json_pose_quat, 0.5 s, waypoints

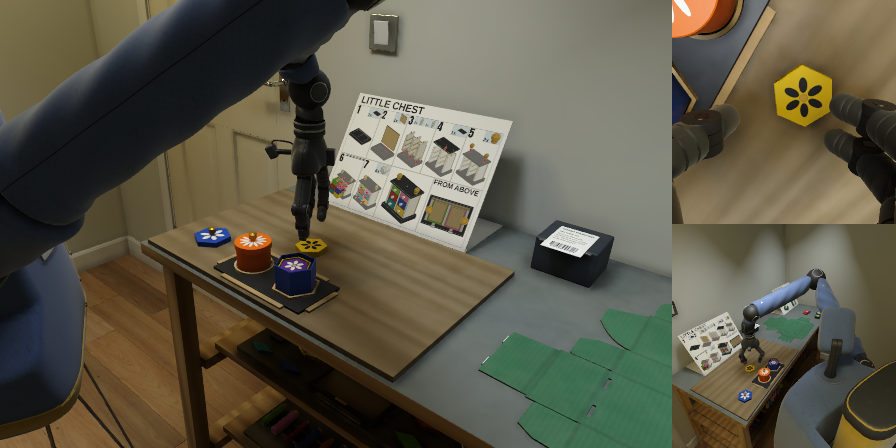R 611 56 92, 0 0 -100, 54 84 0, 68, tips 0 -46 176, 15 44 178, -15 44 178. Base. Camera 300 -876 545, 33 84 -42, 93 -36 2
{"arm": {"position": [0.611, 0.056, 0.092], "rotation": [0.003, -0.279, -0.960, -0.001], "gripper": 0.068, "thumb": [0.000, -0.046, 0.176], "index": [0.015, 0.044, 0.178], "middle": [-0.015, 0.044, 0.178]}, "base": [0.000, 0.000, 0.000]}

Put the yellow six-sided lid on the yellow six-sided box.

{"arm": {"position": [0.623, 0.075, 0.060], "rotation": [0.000, -0.211, -0.977, -0.004]}}
